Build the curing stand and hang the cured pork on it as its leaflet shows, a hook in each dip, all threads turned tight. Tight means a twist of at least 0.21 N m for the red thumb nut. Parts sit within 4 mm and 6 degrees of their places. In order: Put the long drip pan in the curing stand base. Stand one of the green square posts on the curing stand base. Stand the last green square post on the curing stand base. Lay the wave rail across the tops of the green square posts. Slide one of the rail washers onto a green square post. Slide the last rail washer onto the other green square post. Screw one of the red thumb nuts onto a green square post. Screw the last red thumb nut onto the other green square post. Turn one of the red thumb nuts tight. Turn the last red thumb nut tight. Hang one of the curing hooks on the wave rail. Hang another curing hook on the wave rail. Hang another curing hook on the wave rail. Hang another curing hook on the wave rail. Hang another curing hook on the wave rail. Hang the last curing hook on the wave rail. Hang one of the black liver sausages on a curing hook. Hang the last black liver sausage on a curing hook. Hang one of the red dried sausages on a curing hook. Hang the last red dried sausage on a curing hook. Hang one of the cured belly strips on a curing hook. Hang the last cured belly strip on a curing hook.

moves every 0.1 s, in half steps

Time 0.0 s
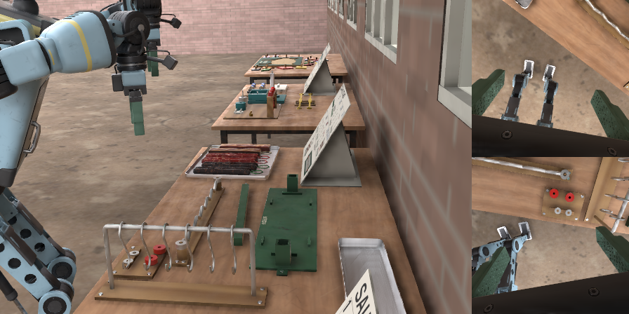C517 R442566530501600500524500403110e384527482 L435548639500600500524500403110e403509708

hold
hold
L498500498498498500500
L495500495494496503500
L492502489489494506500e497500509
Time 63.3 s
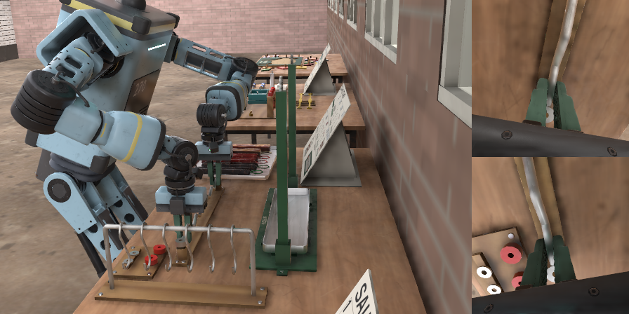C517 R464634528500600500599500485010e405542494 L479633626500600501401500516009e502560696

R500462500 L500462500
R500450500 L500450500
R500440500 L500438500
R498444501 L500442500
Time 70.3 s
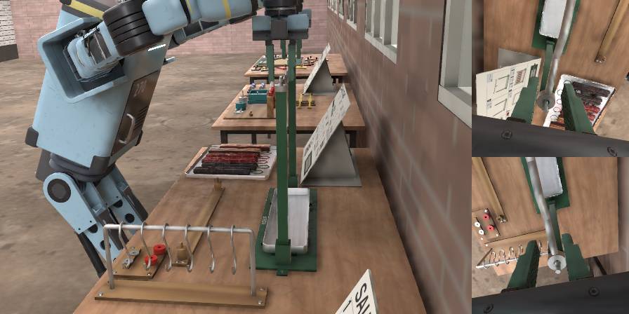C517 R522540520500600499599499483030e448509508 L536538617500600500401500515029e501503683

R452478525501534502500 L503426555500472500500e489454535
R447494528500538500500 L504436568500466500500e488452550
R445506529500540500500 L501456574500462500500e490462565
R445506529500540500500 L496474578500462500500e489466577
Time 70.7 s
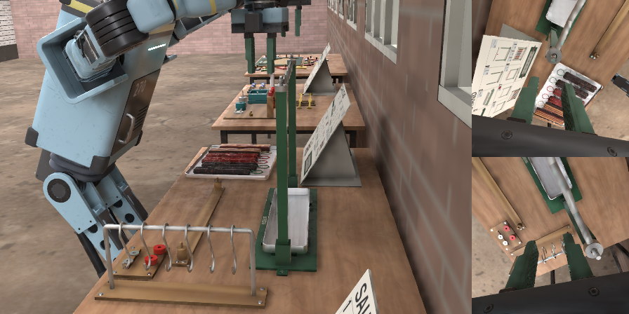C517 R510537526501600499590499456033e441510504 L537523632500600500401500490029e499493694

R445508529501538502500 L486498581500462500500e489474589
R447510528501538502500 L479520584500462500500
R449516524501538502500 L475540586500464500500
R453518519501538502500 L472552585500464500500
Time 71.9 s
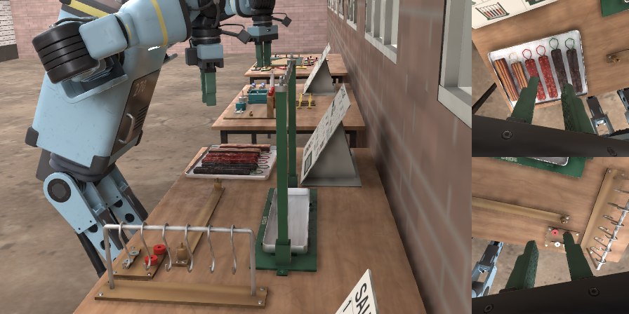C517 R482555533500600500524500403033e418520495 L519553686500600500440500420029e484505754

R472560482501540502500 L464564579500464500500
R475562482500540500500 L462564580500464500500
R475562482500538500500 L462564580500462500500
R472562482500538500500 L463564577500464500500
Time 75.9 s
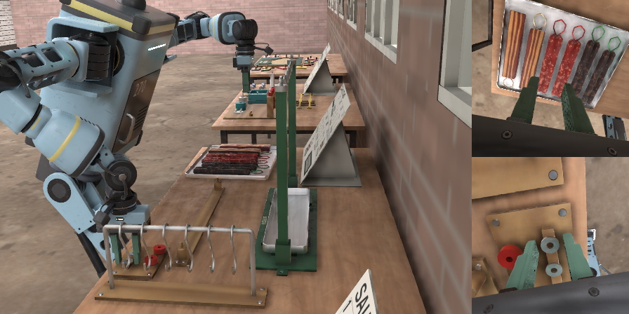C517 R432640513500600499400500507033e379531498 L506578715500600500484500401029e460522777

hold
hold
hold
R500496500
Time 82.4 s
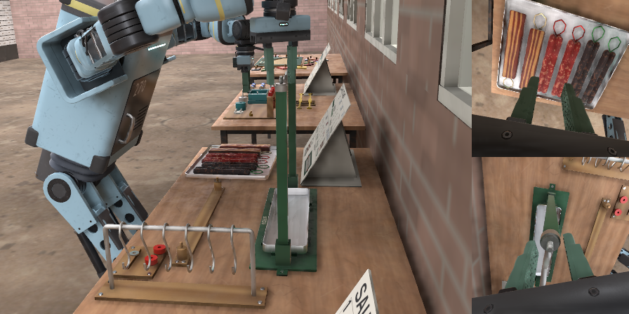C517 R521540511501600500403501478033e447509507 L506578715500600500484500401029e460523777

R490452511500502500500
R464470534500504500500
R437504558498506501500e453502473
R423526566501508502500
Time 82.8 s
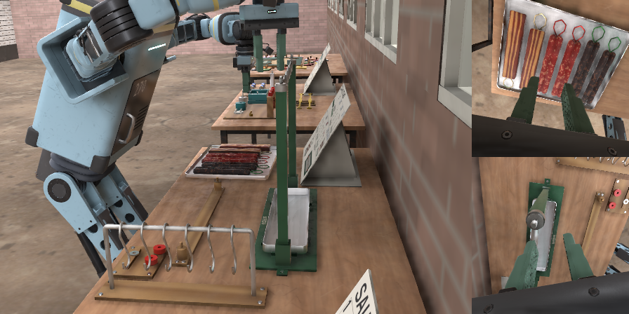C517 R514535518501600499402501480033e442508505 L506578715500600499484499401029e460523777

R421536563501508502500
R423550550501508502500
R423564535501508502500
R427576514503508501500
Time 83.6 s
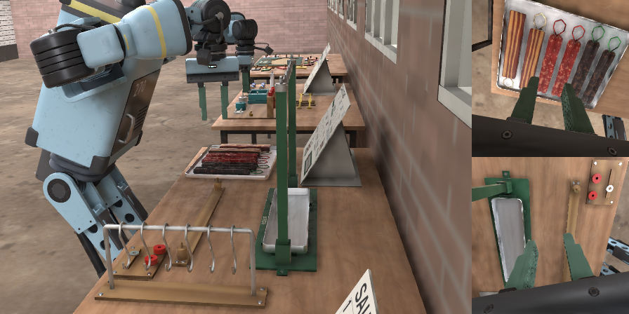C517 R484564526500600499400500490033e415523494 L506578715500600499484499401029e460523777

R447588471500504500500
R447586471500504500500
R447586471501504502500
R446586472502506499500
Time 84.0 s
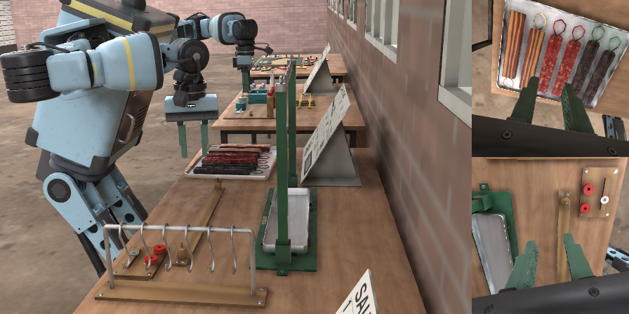C517 R474580521500600499400500493033e400530494 L506578715500600499484499401029e460523777

R446586472502506499500
R440584478500504500500e435518509 Le500498500
R436580488500506500500e436518514 Le501498502
R428572502500508500500e434512515
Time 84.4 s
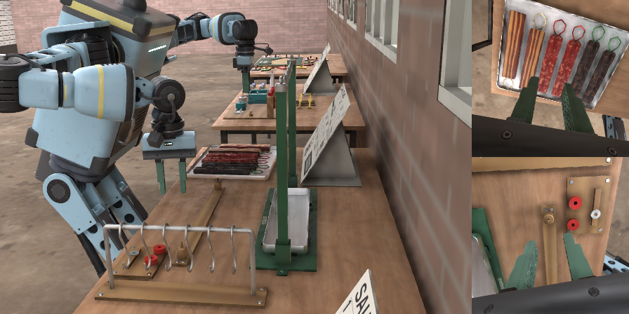C517 R459601516500600500400500497033e385534496 L506578715500600499484499401029e460523777

R423566512500508500500e433504517
R418560522500508500500e434502522
R417556530500508500500e437500524
R429564530500508500500e457498517
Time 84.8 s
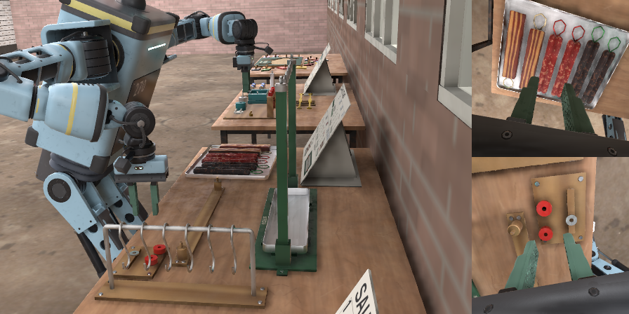C517 R442615520500600499400500503033e371534501 L506577715500600499484499401029e460522777

R447570521500506500500e489490505
R470566512500504500500e518486491
R486556504e537486484
R497532502e526494489
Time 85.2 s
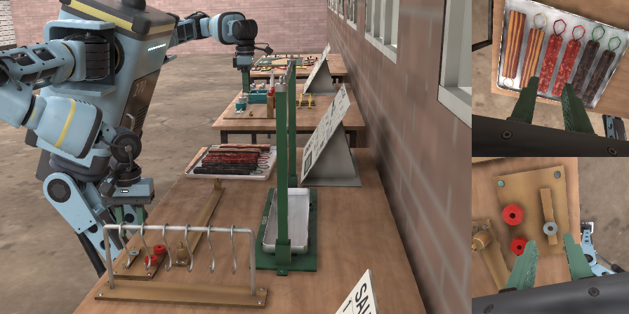C517 R434629523500600499400500506033e374532500 L506578715500600500484500401029e460522777

hold
hold
hold
hold
hold
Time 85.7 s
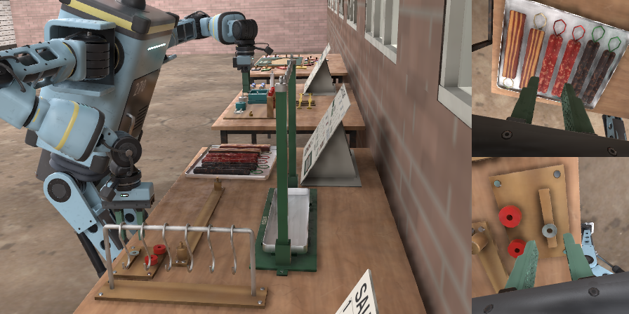C517 R434630523500600499400500506033e375532499 L506578715500600500484500401029e460522777

R502500499
hold
R502500499
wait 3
R500516500
R499532498e536496490
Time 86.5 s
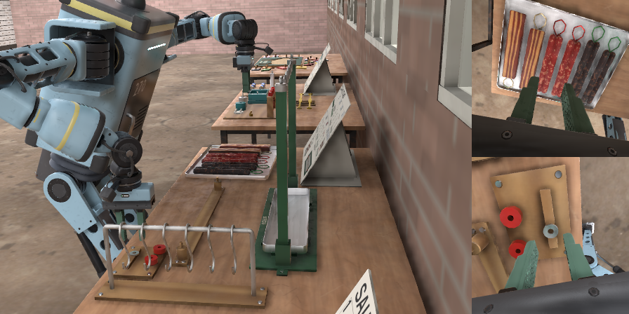C517 R434631523500600499400500506033e376532499 L506578715500600499484499401029e460522777

R501536497498500501500e545496486
R500532500e538498489
R502526499e531500493
R500522500e525502494
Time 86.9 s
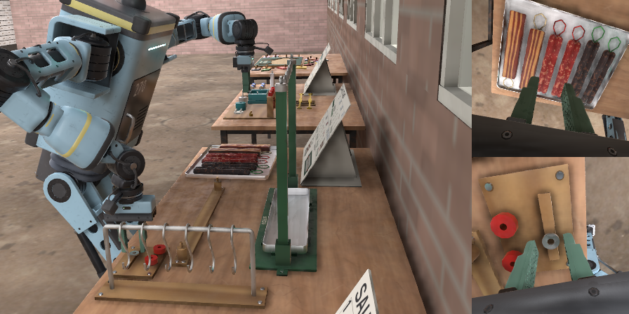C517 R434638523500600499400500506033e384531496 L506577715500600499484500401029e460522777

R498512501
R500504500
hold
R500500500500500500467
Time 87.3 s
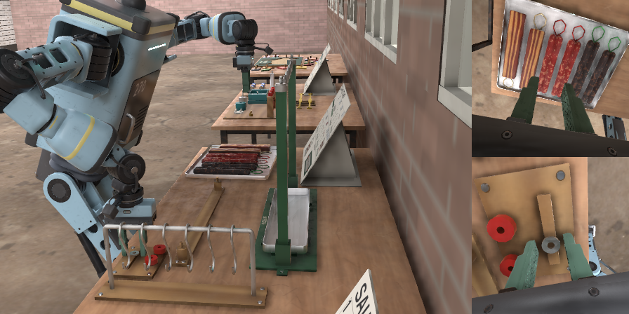C517 R434640523500600499400500506033e386532496 L506578715500600499484499401029e460522777

hold
hold
hold
R500496500
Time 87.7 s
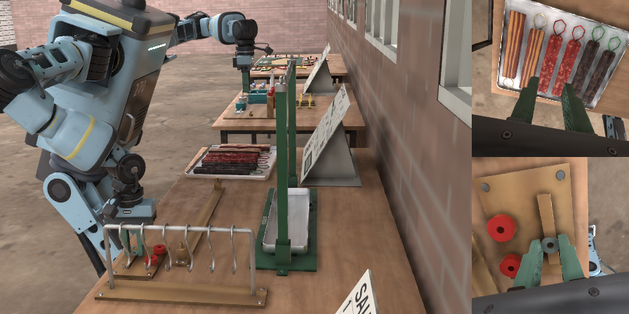C517 R434640523500600499400500506021e386532496 L506578715500600500484499401029e460522777

R501478502
R505460504
R519448512500496500500
R531448521500490500500
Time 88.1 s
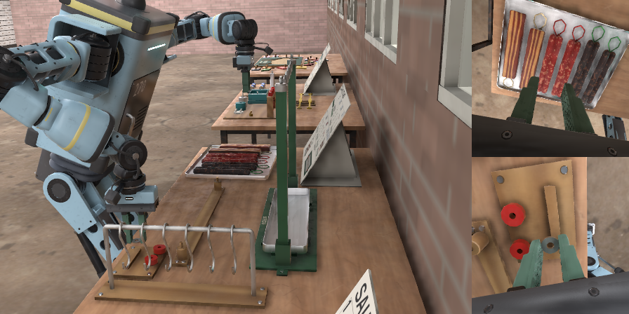C517 R437631525500600499400501504021e382530497 L506577715500600499484500401029e460522777

R537458522500490500500
R533472520500490500500
R519486512
hold
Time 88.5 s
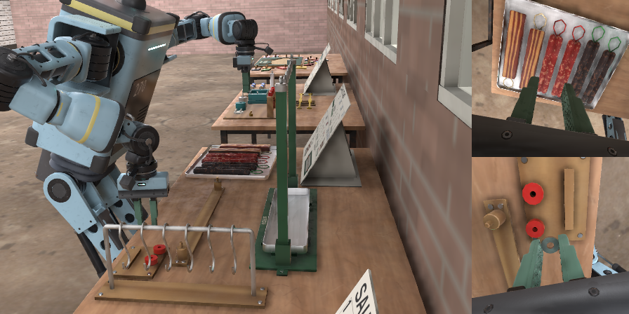C517 R443626528500600499400500498021e385531496 L506578715500600500484500401029e460522777

hold
R500502500
R504498502
R522488512501494502500
R541474524501488502500
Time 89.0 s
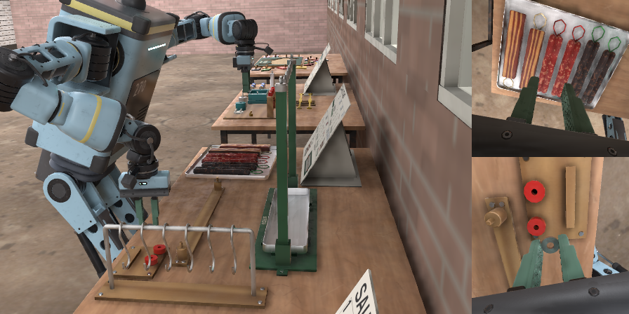C517 R445625529500600499400500497021e387531496 L506577715500600500484500401029e460522777

R560462536500484500500
R572454545500480500500
R575448550500478500500
R574444551500478500500
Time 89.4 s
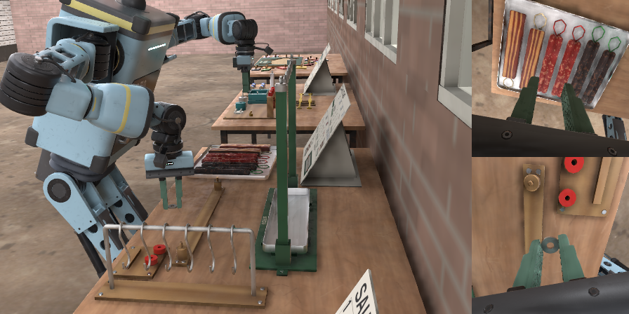C517 R459615538500600499401500483021e402534494 L506578715500600500484500401029e460522777

R567442552500478500500
R564438555500480500500e590492508
R561434557500480500500e590484513
R555430555500482500500e583480517
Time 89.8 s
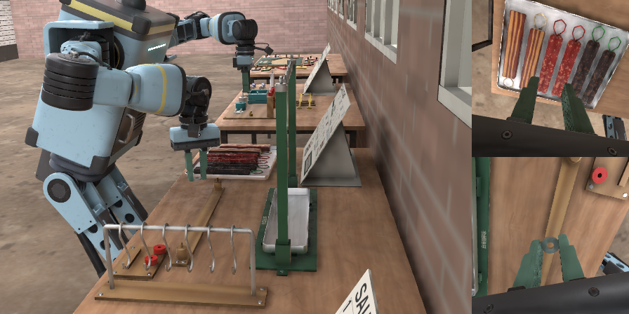C517 R474602550500600499405500468021e421533495 L506578715500600500484500401029e460522777

R547428558500482500500e579478522
R543426558500482500500e577472526
R541424559500482500500
R537422560500482500500
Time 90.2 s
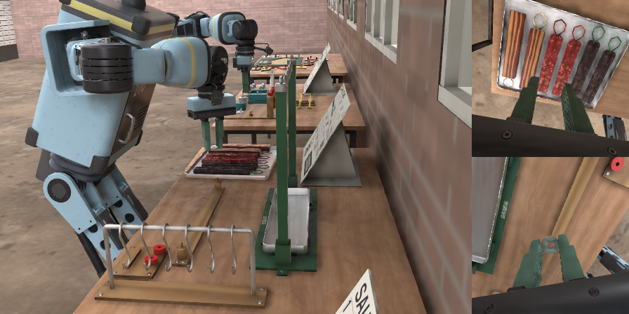C517 R484586563500600499410500456021e438527500 L506578715500600500484500401029e460522777

R537420560500484500500
R537422560500484500500
R537422560500484500500
R538422561500482500500e560454552
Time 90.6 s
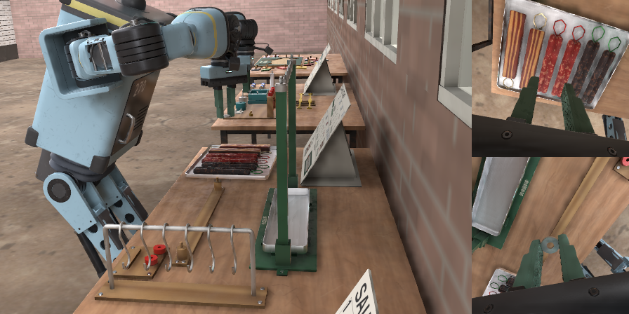C517 R492568576500600499416500445021e453519509 L506578715500600500484500401029e460522777

R540422562500482500500e555450555
R541426564500482500500
R547430565500482500500
R551438565500480500500
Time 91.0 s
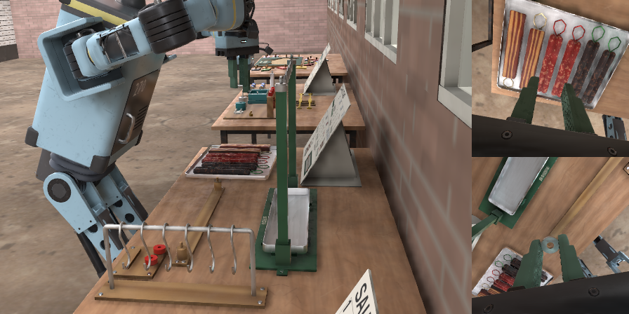C517 R501552590500600499425499434021e465509522 L506578715500600500484500401029e460522777

R558442568502478499500
R562448570502478499500
R565454568500478500500
R570458568501476497500e537476590
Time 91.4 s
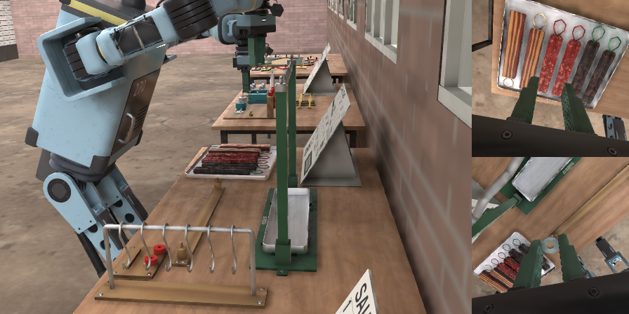C517 R513541602499600500435500424021e476504540 L506578715500600500484500401029e460522777

R571462569501476497500e531476596 Le500506500
R573464570501476497500e526478604
R576474563501478497500
R577478556501480497500
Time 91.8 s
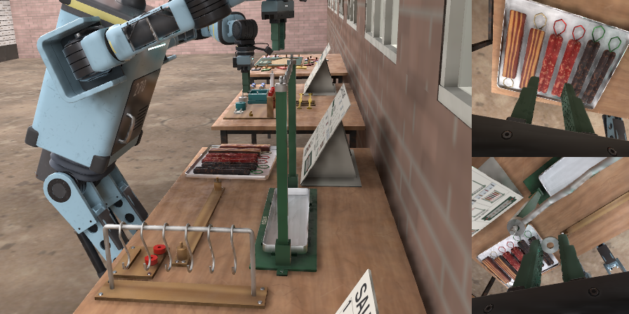C517 R530532619500600500452500413021e482500562 L506577715500600500484500401029e460522777

R567504532499488498500
R554518511499494498500
R532516499
R511506495501500497500
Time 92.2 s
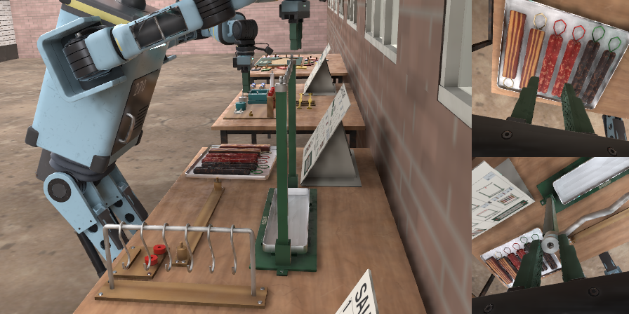C517 R541534623499600500457500410021e484501576 L506578715500600500484500401029e460522777

hold
hold
hold
hold
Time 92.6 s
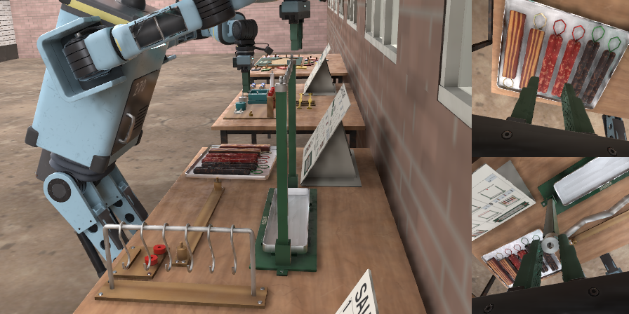C517 R541534623501600500457500410021e484501575 L506578715500600499484499401029e460522777

R493504504
R486506508
R485506509501500502500
R488506507
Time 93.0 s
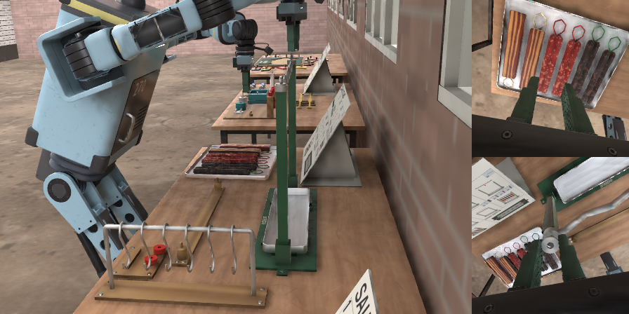C517 R539535624500600500457500410021e484502574 L506578715500600499484499401029e460522777

R493508504
R498508501
R500508500
R500508500
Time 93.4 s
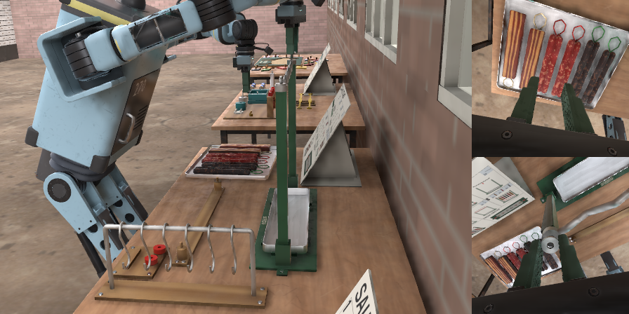C517 R538537624500600501457500410021e485503573 L506578715500600499484499401029e460522777

R500508500
R500508500
R500510500
R500512500
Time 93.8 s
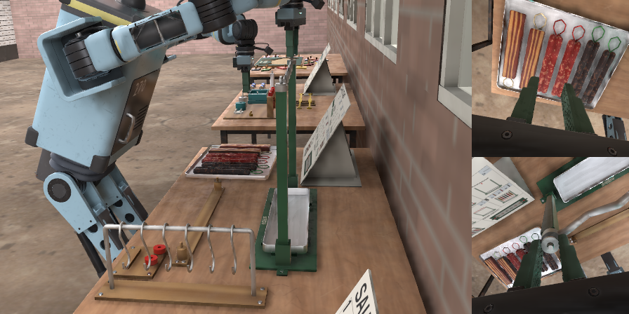C517 R538539624500600501457500410021e485504572 L506578715500600499484499401029e460522777

R500512500
R500510500
hold
hold
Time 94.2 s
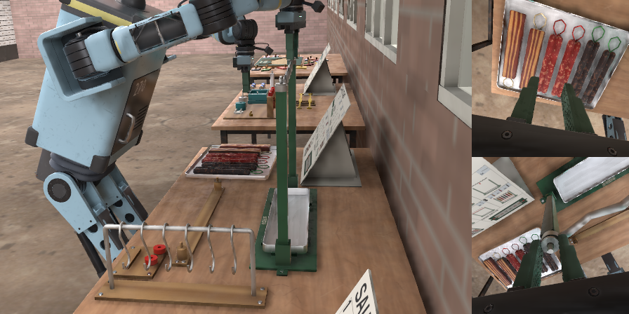C517 R538541625500600501457500410021e485505571 L506578715500600500484500401029e460522777

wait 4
R498500501
hold
hold
hold
R500500500500500500512
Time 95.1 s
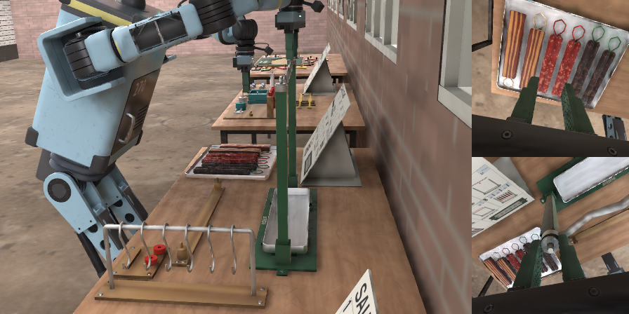C517 R538541625500600501457500410021e485505571 L506578715500600500484500401029e460522777

hold
hold
hold
R499486498
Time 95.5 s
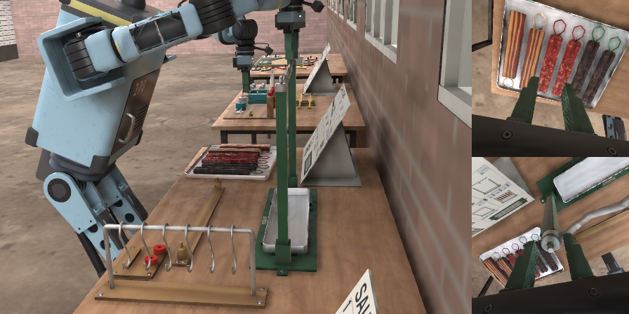C517 R538541625500600501457500410033e485505571 L506578715500600500484500401029e460522777

R493458497e491472505 Le501500502
R472454493500496500507e489468486
R437476485500488500500e486478443
R412498474500482500500e481480415
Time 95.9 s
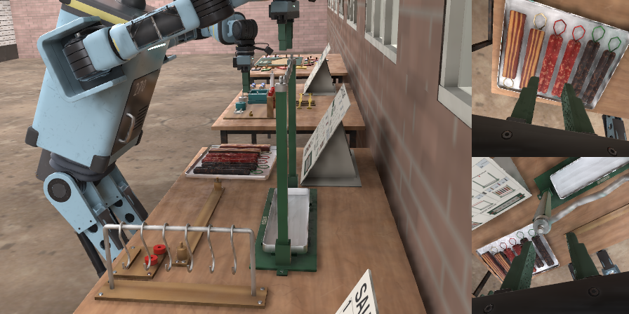C517 R531534623500600500461501408040e483500566 L506578715500600499484499401029e460522777

R400510470500482500500e477484413
R399518466498482501500e478498418
R405532460499482503500e479512419
R418538450499482503500
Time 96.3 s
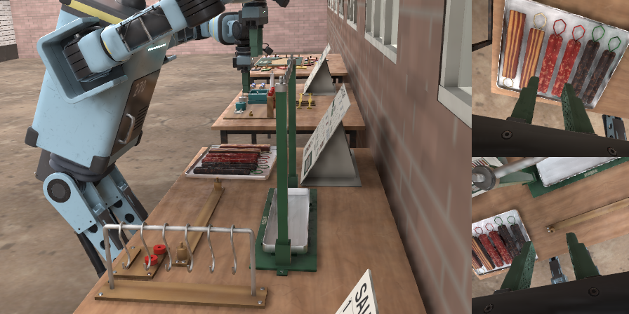C517 R511537616501600500474500404040e478499548 L506578715500600499484499401029e460522777

R431548437499484503500
R444558429501486502500
R460562424501488502500
R471564422499490503500
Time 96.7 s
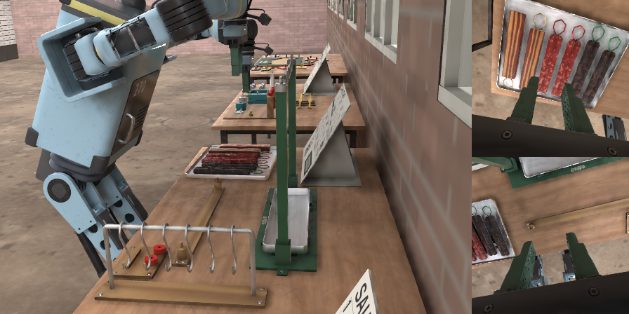C517 R498549602501600500484500401040e471506530 L506578715500600499484499401029e460522777

R473566422499490503500e456540428
R473568422500490500500e449542428
R472566421500490500500e442540432
R472566421500492500500
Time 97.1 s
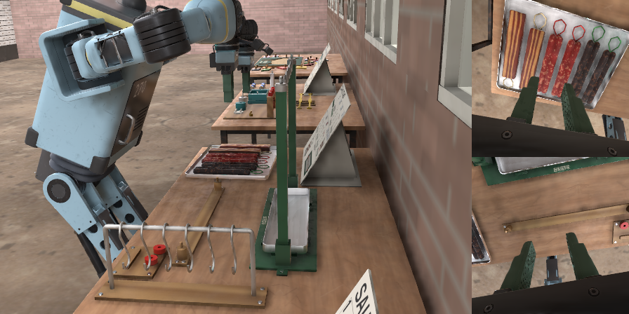C517 R492564585500600500492500400040e460516515 L506578715500600499484499401029e460523777

R475562421500492500500
R472570423499490503500
R468564426500490500500
R464564426500490500500
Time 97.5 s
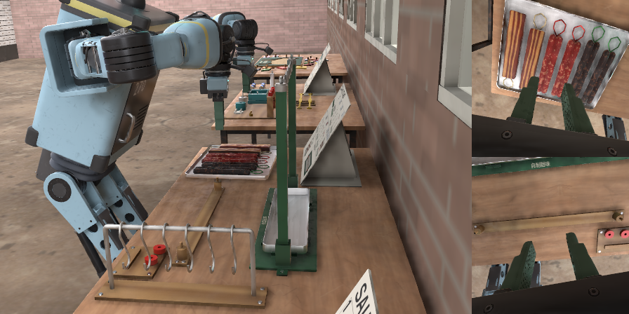C517 R486578568500600500499500400040e444525503 L506578715500600499484499401029e460522777

R461564428500490500500
R455566431500490500500
R452566433500490500500
R449564435500488500500
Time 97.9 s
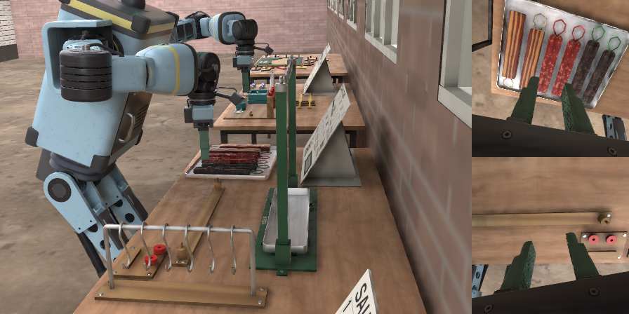C517 R477590555500600500506500400040e424531496 L506578715500600499484499401029e460522777

R443562438499488498500
R441562442499490498500
R438562444500490500500
R438562444500490500500
